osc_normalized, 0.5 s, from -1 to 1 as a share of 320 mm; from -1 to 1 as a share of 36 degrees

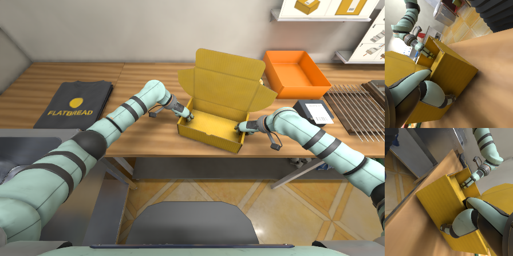R 455 -216 863, 25 -7 -97, 31 95 1, 4, tips 12 31 104, 17 48 105, 3 47 105. L 539 35 857, 25 -8 -97, 31 95 1, 5, tips 11 -35 103, 17 -52 104, 3 -53 104. Base. Head 0 52. Camera 100 0 1426, 56 0 -83, 0 -100 0

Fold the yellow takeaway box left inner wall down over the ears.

[0.000, 0.000, 0.000, 0.000, 0.000, 0.000, 1.00, 0.000, 0.000, 0.000, 0.000, 0.000, 0.000, 0.000, 0.000, 0.000, 0.000, 0.000, 0.000, 0.000, 0.000, 0.000, 1.00, 0.000, 0.000, 0.000, 0.000, 0.000, 0.000, 0.000, 0.000, 0.000, 0.027, -0.111, 0.220, 0.000, 0.000]
